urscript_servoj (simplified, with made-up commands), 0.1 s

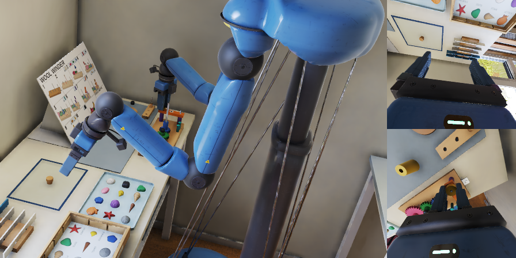R joints 36 4 101 0 -105 167, 388 -440 95, 0 0 -100, -40 -92 0, 25. L joints 13 2 129 6 -106 -10, 482 286 248, 43 0 -90, 0 100 0, 94. Torso joints 706. Base. Camera 31 1371 1071, 10 -86 -50, -97 -20 15
right: servoj([0.6275, 0.0771, 1.7562, -0.0037, -1.8309, 2.9223])
right: rq_move(187)
left: servoj([0.2225, 0.0386, 2.2490, 0.0980, -1.8558, -0.1759])
left: rq_move(0)
set_torso([0.706])
set_base([0.000, 0.000, 0.0000])

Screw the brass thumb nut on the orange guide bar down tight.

right: servoj([0.6272, 0.0739, 1.7521, -0.0038, -1.8228, 2.9217])
right: rq_move(146)
set_base([0.000, 0.000, 0.0002])
